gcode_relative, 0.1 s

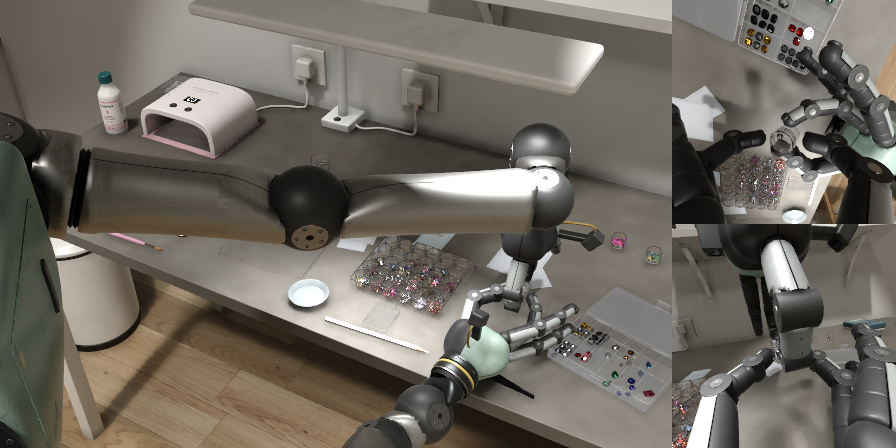R 709 226 84, 81 57 18, 58 -81 -5, 18, tips 0 -19 145, 23 78 145, 0 17 146, -23 78 145. L 716 232 87, 0 0 -100, -65 -76 0, 35, tips 0 28 129, 23 -103 129, 0 -25 130, -23 -102 129. Camera 283 -529 860, 17 78 -60, 97 -24 -4

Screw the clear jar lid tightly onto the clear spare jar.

T1 G91 G1 X0.0 Y0.0 Z0.0 A0.0 B0.0 C0.0 S3.8
T2 G91 G1 X-1.3 Y-1.4 Z0.5 A0.0 B0.0 C0.0 S35.1
